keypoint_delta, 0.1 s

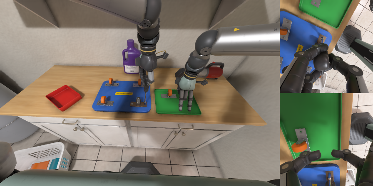R 237 421 363, -1 100 0, -5 0 -100, 20, tips 0 -20 129, 23 100 132, 0 18 131, -23 101 131. L 39 307 361, 5 100 -2, 31 -4 -95, 24, tips 0 11 144, 23 -5 147, 0 -31 146, -23 8 141. Base. Camera 542, 0 74 68, 100 0 0

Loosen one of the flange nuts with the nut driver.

R501500500t500500499i500504496m500500500r500503497 L500502500496500515505499486t500485493i500503499m500523493r500500500 B500500500
